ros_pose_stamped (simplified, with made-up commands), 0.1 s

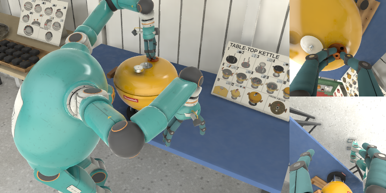R 370 -368 253, -1 0 -100, -100 -9 1, 122, tips 0 -70 146, 12 69 146, -12 69 147. L 412 161 299, 11 -11 -99, 55 83 -3, 8, tips 0 13 145, 12 -10 146, -12 -13 146. Base. Camera 21 -1119 987, 22 79 -57, 96 -27 -1
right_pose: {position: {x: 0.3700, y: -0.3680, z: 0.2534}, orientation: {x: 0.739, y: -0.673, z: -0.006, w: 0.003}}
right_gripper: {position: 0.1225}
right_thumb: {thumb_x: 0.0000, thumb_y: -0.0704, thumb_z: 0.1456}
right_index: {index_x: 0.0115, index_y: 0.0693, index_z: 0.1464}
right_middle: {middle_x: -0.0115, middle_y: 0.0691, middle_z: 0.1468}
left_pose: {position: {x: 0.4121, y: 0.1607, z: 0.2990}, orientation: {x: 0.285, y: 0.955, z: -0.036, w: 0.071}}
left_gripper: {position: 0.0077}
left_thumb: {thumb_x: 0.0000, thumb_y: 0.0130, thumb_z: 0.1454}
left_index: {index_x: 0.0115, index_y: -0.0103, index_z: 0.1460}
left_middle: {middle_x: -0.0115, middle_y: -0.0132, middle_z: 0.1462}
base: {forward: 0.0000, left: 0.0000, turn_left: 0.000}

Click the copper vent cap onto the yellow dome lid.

right_gripper: {position: 0.1221}
right_thumb: {thumb_x: 0.0000, thumb_y: -0.0710, thumb_z: 0.1451}
right_index: {index_x: 0.0115, index_y: 0.0692, index_z: 0.1464}
right_middle: {middle_x: -0.0115, middle_y: 0.0685, middle_z: 0.1465}
left_pose: {position: {x: 0.4121, y: 0.1607, z: 0.2949}, orientation: {x: 0.285, y: 0.955, z: -0.037, w: 0.070}}
left_gripper: {position: 0.0000}
left_thumb: {thumb_x: 0.0000, thumb_y: -0.0020, thumb_z: 0.1391}
left_index: {index_x: 0.0115, index_y: -0.0006, index_z: 0.1413}
left_middle: {middle_x: -0.0115, middle_y: 0.0026, middle_z: 0.1393}
base: {forward: 0.0001, left: -0.0001, turn_left: 0.000}
